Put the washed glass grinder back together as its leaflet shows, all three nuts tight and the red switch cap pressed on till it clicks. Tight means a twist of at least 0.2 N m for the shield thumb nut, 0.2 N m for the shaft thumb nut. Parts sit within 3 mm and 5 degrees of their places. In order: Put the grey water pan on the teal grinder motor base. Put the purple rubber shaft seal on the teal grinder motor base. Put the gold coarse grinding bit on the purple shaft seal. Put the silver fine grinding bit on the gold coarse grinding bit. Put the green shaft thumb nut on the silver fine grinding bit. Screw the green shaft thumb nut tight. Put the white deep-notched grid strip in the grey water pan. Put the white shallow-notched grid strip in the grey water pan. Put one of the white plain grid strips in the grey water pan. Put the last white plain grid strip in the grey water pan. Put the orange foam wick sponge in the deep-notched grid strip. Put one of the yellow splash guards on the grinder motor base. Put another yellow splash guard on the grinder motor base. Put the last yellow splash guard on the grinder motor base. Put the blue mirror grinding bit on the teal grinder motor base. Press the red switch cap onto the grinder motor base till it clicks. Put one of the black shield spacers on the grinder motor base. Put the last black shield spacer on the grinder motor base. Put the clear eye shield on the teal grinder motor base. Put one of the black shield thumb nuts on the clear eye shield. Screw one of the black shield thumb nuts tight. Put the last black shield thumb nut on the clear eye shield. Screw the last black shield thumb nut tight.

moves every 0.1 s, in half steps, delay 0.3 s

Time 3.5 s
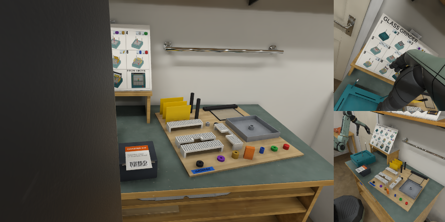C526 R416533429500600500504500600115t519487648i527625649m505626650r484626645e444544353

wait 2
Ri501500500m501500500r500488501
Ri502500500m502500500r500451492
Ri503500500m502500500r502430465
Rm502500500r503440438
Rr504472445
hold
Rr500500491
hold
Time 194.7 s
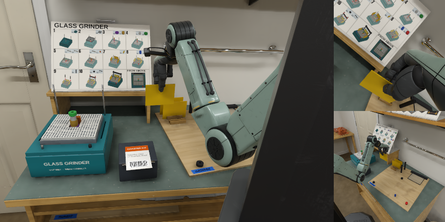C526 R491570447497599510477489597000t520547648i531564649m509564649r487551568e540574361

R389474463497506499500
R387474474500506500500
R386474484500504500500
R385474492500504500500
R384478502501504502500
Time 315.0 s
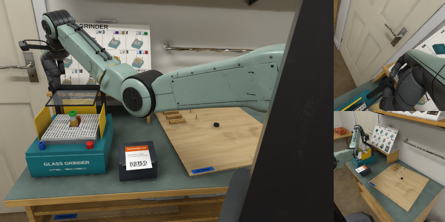C526 R398570439496600505439494579020t522528629i524582630m508553580r487550571e489547371

Rr500498505
Rm500500502
hold
R502500506m500500501
R500498526
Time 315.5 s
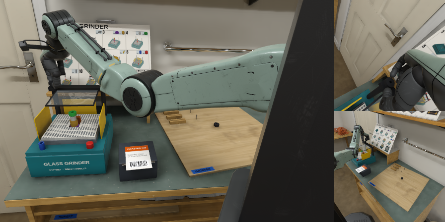C526 R398570439496600505439494579018t522530629i523583630m508552589r487548579e489547371

R500498536500498500500
R498498511500496500500
R491500487500496500500
R480500477500496500500
R474498479
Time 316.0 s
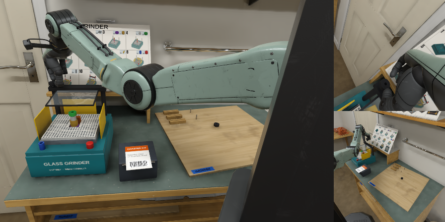C526 R399570443497600504438495578019t521529629i523583630m508552590r487548580e489544374

R468500488500498500500t504502499
R471500493500496500500
R500502481
R529500464500498500500t501503498
R539500465t500501499
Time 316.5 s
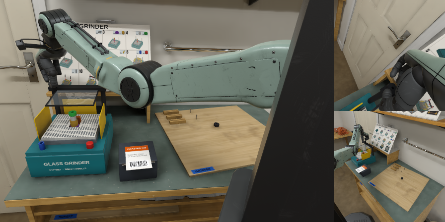C526 R393570438497600504435495576019t523529629i523583630m508552590r487548580e487541372

R523498492500496500500t499499500
R511502517t499499501
R518502527499498498500t499499501i500497499
R527502523499498498500i499497500
R531500511498496501500
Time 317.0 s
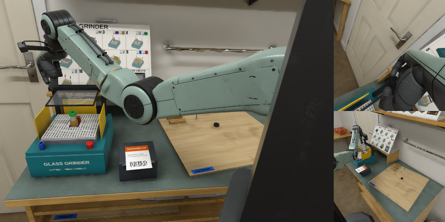C526 R398570434496600505433494574018t523531628i523584630m508552590r487548580e490550370

R523500506
R497502521500498500500i500494499
R470500534i500495499
R466498532500498500500i500499499
R480500506500496500500i500502500
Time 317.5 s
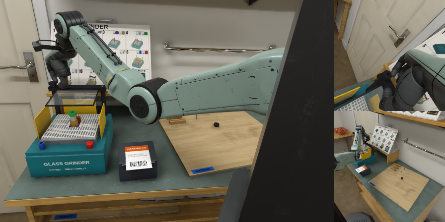C526 R403570439496600504431494572018t522530629i523583631m508552590r487548580e493552373

R491498482501496502500
R484500472501496502500
R476500475
R467500483500498500500t503501499
R472500490500498500500
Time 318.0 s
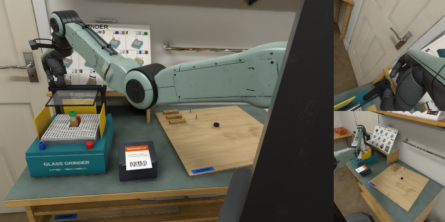C526 R397570441496600503429495570019t520529629i523582630m508552590r487548580e490544375

R503500483502498499500t502503499
R534502468500498500500t501502499
R541500468500496500500t500501500
R524498493500496500500t499499500
R509500518
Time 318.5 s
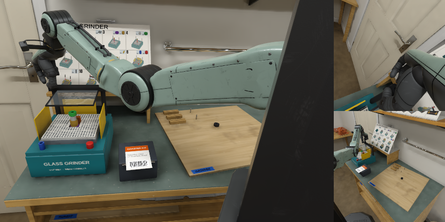C526 R396571435496600504427495568017t524531628i523582630m508552590r487548580e490548371

R514502529499498498500
R525500527500496500500i499498499
R534498518i499497499
R525500512498498501500
R492500517i500495498
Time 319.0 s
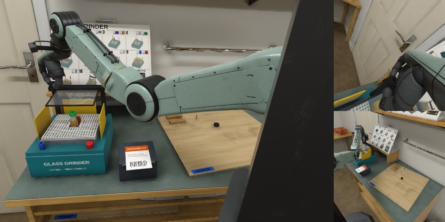C526 R400570437496600504424494565019t523530628i523585631m508552590r487548580e492551373

R467500529500498500500
R461500528500496500500i500499500
R477500505i500501501
R492496481501498502500
R488498472501496502500
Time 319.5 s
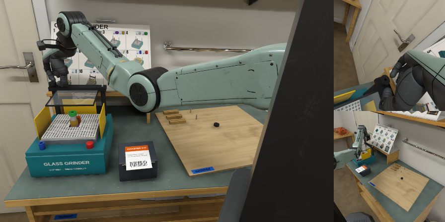C526 R399571443496600503423495564017t523530628i523581629m508552590r487548580e492546376

R480500473t502501500i500501500
R471500481500496500500
R472500487
R501500483502498499500t502503499
R534502472500498500500t501503499
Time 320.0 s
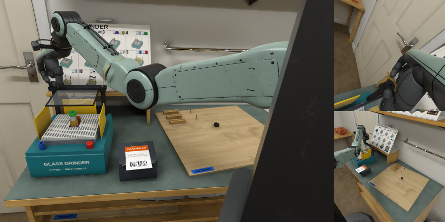C526 R394570438496600503421495561020t522528630i523582630m508552590r487548580e490543375

R544500473500498500500t500501499
R528498496500496500500t499499500
R508500516
R510502529499498498500
R520500530499498498500i499497499
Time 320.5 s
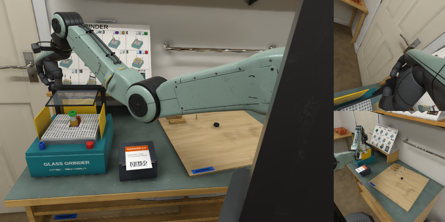C526 R399570433495600504419494558018t523531628i523585631m508552590r487548580e492552373

R529498522500498500500
R526500514500498500500
R496500515498496501500i500495499
R468498524
R459498529500498500500i500499500
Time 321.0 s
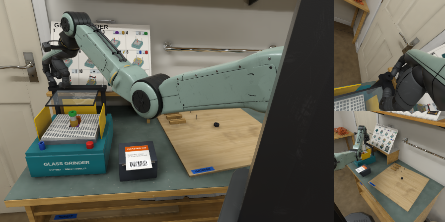C526 R403571439496600503418495557019t523530629i522584631m508552590r487548580e495551376

R475500509i500501500
R493498483501498502500i500502500
R493498471501496502500
R483500471501496502500
R475500476501496502500
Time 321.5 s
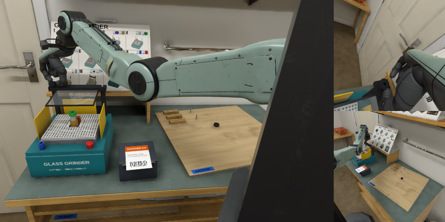C526 R397571442496600502416495554018t521530629i523582630m508552590r487548580e492542379

R470500484t502502499
R495500484500498500500
R531500477
R548502475500498500500
R533498492500496500500
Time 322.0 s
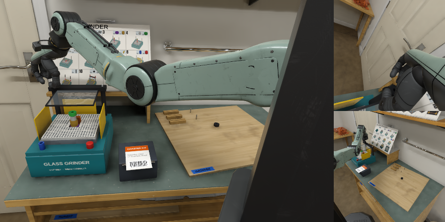C526 R393570437495600503415494552019t523529629i523583630m508552590r487548580e490542376

R510498515499496498500
R505500530499498498500t499500500
R514500532499498498500i499498500
R527500526500496500500
R529498519i499497500
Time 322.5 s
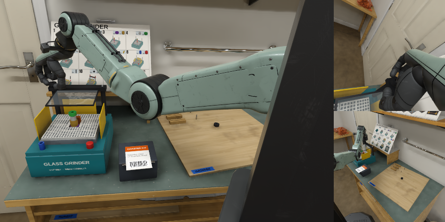C526 R399571435495600503413494549018t523531628i523584630m508552590r487548580e494551375

R504500517500498500500i500495499
R471500517
R455500523500498500500
R464500512500498500500i500501500
R489498491501498502500
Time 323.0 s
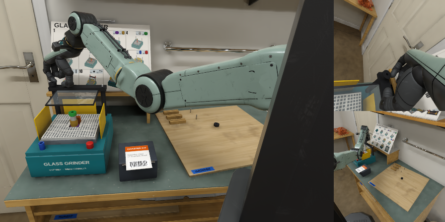C526 R401571441495600503412494547017t522530628i523582631m508552590r487548580e495548379

R500498474501496502500t501501500
R491500468
R481500472500496500500t503500500
R471500478
R483500482500498500500t503502499
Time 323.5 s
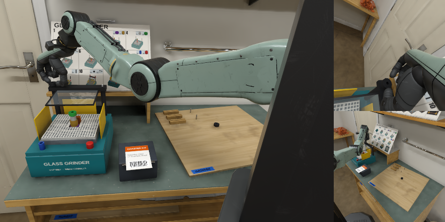C526 R396571440495600502410495544018t520530629i523582631m508552590r487548580e492542379

R518500483502498499500
R549502480500498500500
R544500487500498500500t499500500
R516498509500496500500
R500500526499496498500
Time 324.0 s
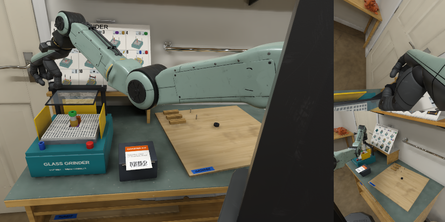C526 R398571434495600503409494541017t523530629i523582631m508552590r487548580e494549376

R507500532499498498500
R520500530500498500500
R530500523500498500500i500498499
R526500514498498501500
R512500504i500495498
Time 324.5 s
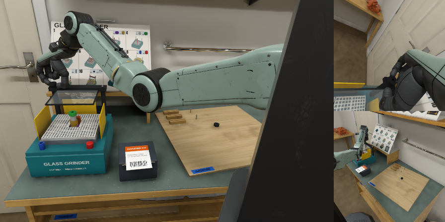C526 R400571439495600503408495538019t523530629i523585631m508552590r487548580e495547379

hold
Ri501495499
hold
R491498501500498500500
R471498510
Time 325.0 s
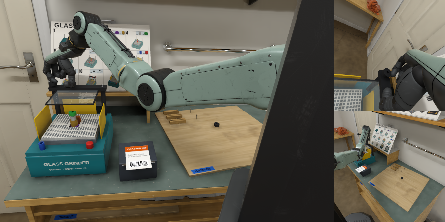C526 R404571441495600502408495538019t523530629i523584630m508552590r487548580e497548381

R458498516500496500500
R466500499i500501500
R479500476501498502500i500502501
R485498462501496502500
R487498458501496502500i500502501
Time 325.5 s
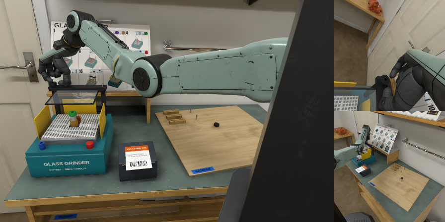C526 R397571443496600501407495536016t523530629i523580630m508552590r487548580e494539382

R501500466503496501500i499501500
R526502481
R533500507499498498500
R526498528497496499500
R515498538
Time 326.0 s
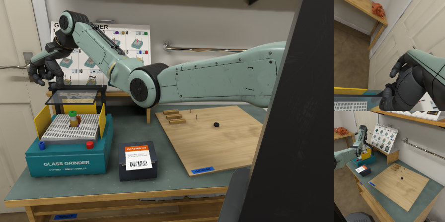C526 R397571434495600503406494532018t522530629i523582631m508552590r487548580e494547378

R512500543500498500500
R494500535500496500500
R476498521
R471498493500496500500
R477500469
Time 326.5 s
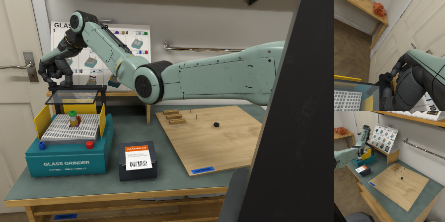C526 R400571442495600501404495529018t522530629i523583631m508552590r487548580e495540383

R485500459501498502500
R490500459501496502500
R505500468
R527502482500498500500
R532502508500496500500
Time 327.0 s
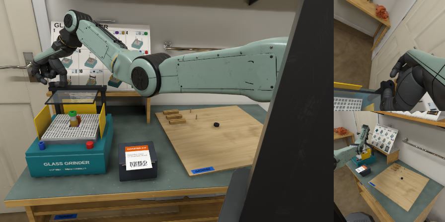C526 R395571436494600501404494526018t522530629i523583631m508552590r487548580e493540381

R523498531
R514498539497496499500
R510500544499496498500
R493498533
R473498518501498502500
